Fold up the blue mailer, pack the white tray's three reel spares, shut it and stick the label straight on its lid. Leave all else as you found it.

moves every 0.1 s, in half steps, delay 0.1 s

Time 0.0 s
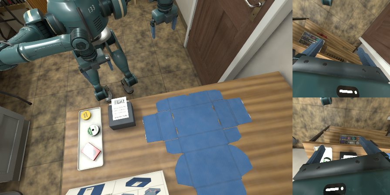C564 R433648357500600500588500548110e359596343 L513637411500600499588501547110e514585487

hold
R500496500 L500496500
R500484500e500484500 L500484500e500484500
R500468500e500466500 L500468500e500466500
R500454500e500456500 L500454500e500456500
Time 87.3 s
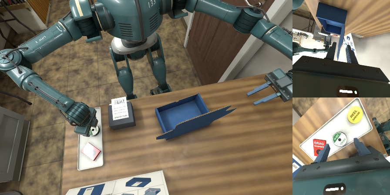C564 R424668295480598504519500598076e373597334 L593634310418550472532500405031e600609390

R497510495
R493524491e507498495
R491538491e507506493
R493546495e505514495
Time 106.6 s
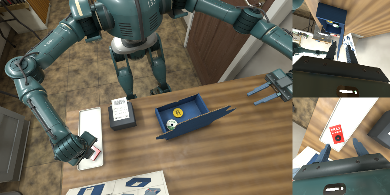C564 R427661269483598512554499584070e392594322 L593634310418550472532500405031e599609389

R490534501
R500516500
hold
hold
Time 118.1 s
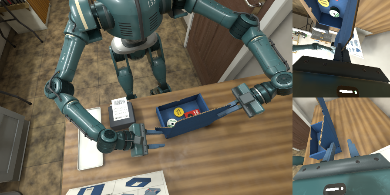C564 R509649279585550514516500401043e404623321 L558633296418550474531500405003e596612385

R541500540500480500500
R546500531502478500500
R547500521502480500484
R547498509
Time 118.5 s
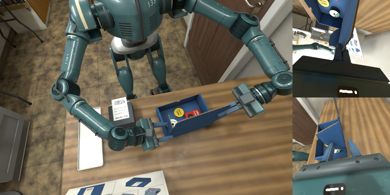C564 R517649286582550526530500405044e411624319 L558633295418550472532500405003e596612385

R545500498500498500472
R533500495
R523500493498500500476
R513500494
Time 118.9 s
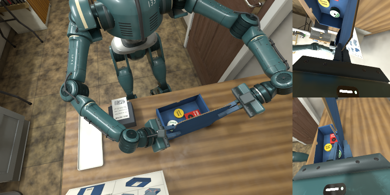C564 R524649286581551528533500406011e420624318 L558633295418550472532500405003e597612386

R506500499500500498500
hold
R506500499
hold
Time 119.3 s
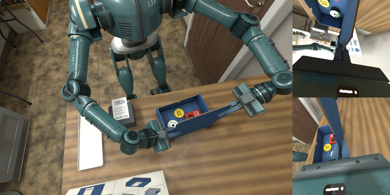C564 R525649285581550529534500406006e422623318 L558633295418550472532500405003e596612385

hold
L496500499500498502528
hold
L496502499
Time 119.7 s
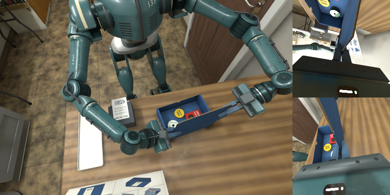C564 R526649285581550529534500406006e422623318 L558633295418550471533500406010e597612385

L500502500500500500500
hold
hold
L502498500
L519488505
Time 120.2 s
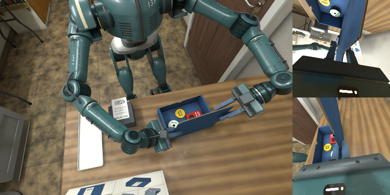C564 R526649285582550528533500406006e422623318 L558633295418550471533500406031e597612386

L543476508
L564470507500498500500
L575474501500494500500
L576498481500484500500
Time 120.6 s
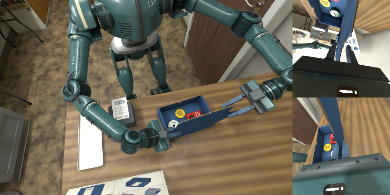C564 R526649285582550528533500406006e422623318 L566629296418550471533500406031e597610386

L562530463500478500500
L537560469500478500500e495518495
L514582484500480498500e510528518
L505582497
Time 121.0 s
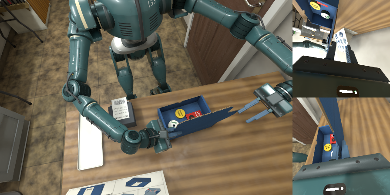C564 R526649285582550528533500406006e422623318 L580634291423550460546500411031e595611383

L497568504500496500500
L492538513
L490512525500500500510
L485500532
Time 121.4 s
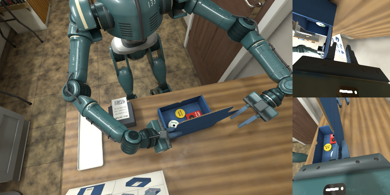C564 R526649285582550529533500406006e422624318 L579649292425550456551500414030e597617387

L477500535500502500500
L465500531500508500500
L456500526500514500504
L447500516500518500500
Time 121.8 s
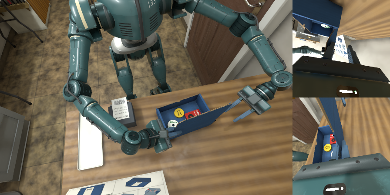C564 R526649286581550530535500406006e423624318 L575649299425550457550500413040e601618396

L447500506502520500500
L446500498502522502500
L449500488500520502484e478498460
L457498477e480496461
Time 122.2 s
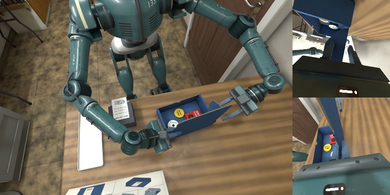C564 R525649285581550529534500406006e423624318 L564649301419550468537500407044e599619393

L466500473500504500474e480496469
L475500476e484496473
L485500482500500500478e486502482
L492500489e492502489
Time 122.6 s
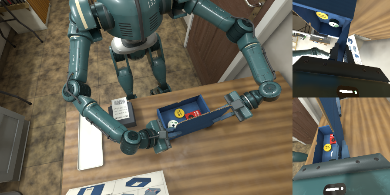C564 R525649285581550529534500406006e422624318 L557649296418550472532500405014e595618386

L495500493
L497500493
hold
hold
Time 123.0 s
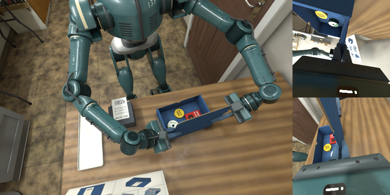C564 R525649285581550529534500406006e423624318 L557649295418550473531500405007e594618384

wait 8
L497500492500496500510
L499500492500498500523
L502500500
L510500514500496500525
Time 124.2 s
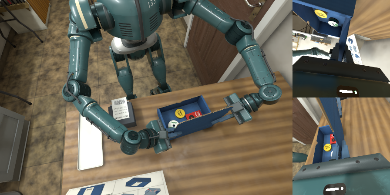C564 R526649285582550528533500406006e422624318 L557649294417550474530500405019e593618383

L525500522500494500500
L539500526500492500500
L551500526500484500500
L560496521500478500510
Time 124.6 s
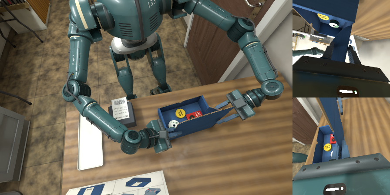C564 R526649285582550528533500406006e422624318 L562649298419550470534500406044e597619389

L555480508500486500500
L547460495500496498500
L547438483503498482500e499448478
L546424474503498464500
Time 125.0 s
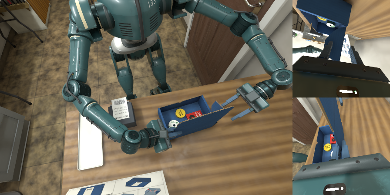C564 R526649285582550528533500406006e422624318 L574644300422551462544500410054e601617395

L522416461505498450500
L492420446509498441500
L469424439508498432500
L454432439508496430500
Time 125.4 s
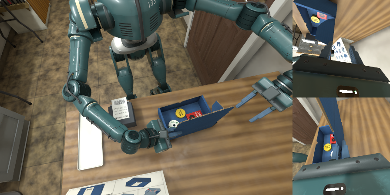C564 R526649285582550528533500406006e422624318 L578627292445576464543488410054e597599384

L435450444508496432500e417420433
L416468451505498436500e408430436
L405484460504498446500
L400494465504498458500
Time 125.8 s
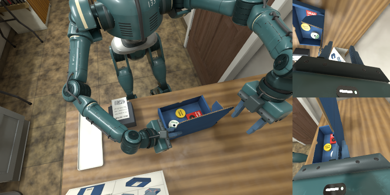C564 R526649285582550528533500406006e422624318 L564616280490594469535474410054e579582369

L401498469503498476500
L403500474
L415502486498500500500
L429504500e469494491
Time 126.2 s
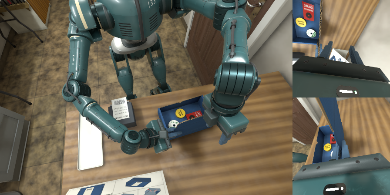C564 R526649285582550528533500406006e422624318 L542615273510595471530470410054e558578359

L455500518502500500500e493488503
L475496533504500501500
L488504543507500505500
L485518548511502506500
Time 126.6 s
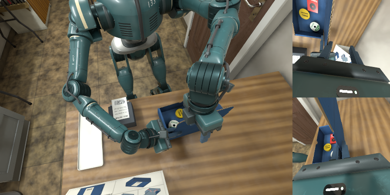C564 R526649285582550528533499406006e422624318 L531615276510595472531470410053e556577359

L485532546515500506500
L486546538519500507500
L488558527521500507500
L491564517523500507500
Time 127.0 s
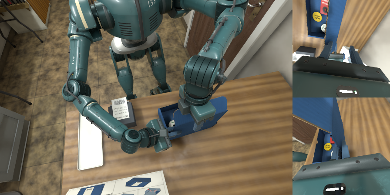C564 R526649286581550529534498406006e422624318 L528620286506598482531481407053e561578360

L495564507523500507500
R500498498502502500510 L498556500519500507500
R502498498 L498536498512500504500
R504500501500502500520
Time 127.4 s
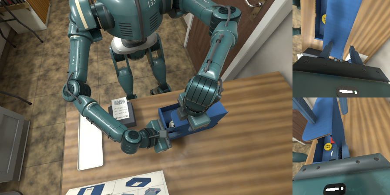C564 R526649285582550528533500406010e422624318 L527632288501600499532498405054e558586357

R495502505500502500500
R483502508500502500518 L498506498
R467502503500504500500e459496502
R454500497500508500500
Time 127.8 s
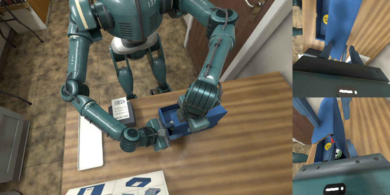C564 R524649286582550527532499405039e420624318 L527633288500600500532500405054e557587356

R443500490500516500500
R438502483500520500492
R445502478500514500500
R455506475502504500460
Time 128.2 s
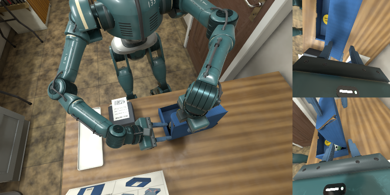C564 R512649284585550518521499402042e406624320 L527633288500600500532500405054e557587356

R477514466502498500465
R495522455500494502500
R506532444500492502500
R515540442500492502500
